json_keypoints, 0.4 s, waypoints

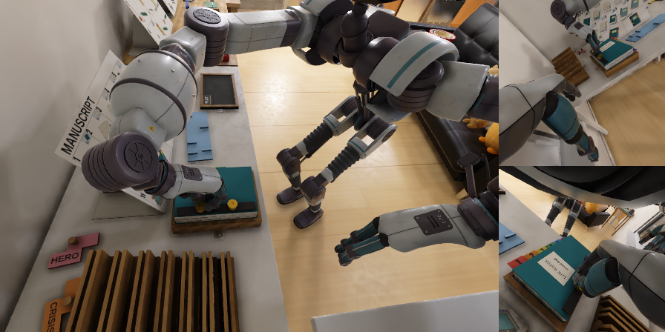R 737 185 99, 0 -2 -100, -99 17 0, 0, tips 37 61 147, 34 72 155, 8 70 153. L 474 479 156, 0 0 -100, -92 39 0, 119, tips 22 14 152, 30 -130 154, 6 -130 154. Base. Camera 821 481 614, -37 -52 -77, -86 50 8
{"right": {"points": [737.2, 186.4, 219.4, 746.9, 182.9, 99.5, 727.2, 186.2, 99.4], "thumb": [36.7, 60.6, 146.7], "index": [33.7, 71.6, 155.0], "middle": [8.4, 70.0, 153.0]}, "left": {"points": [473.6, 478.7, 276.2, 410.0, 505.7, 155.9, 538.1, 451.7, 156.4], "thumb": [21.5, 13.6, 151.9], "index": [29.9, -129.6, 153.6], "middle": [5.8, -130.1, 154.5]}, "base": [0.0, 0.0, 0.000]}

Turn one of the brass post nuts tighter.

{"right": {"points": [739.5, 186.2, 219.1, 768.4, 180.0, 99.3, 711.6, 190.0, 98.9], "thumb": [23.6, 25.4, 153.4], "index": [33.4, 86.4, 155.9], "middle": [8.8, 86.3, 154.9]}, "left": {"points": [474.8, 478.9, 275.6, 410.6, 505.4, 155.6, 539.2, 452.6, 155.6]}, "base": [0.1, 0.5, -0.001]}
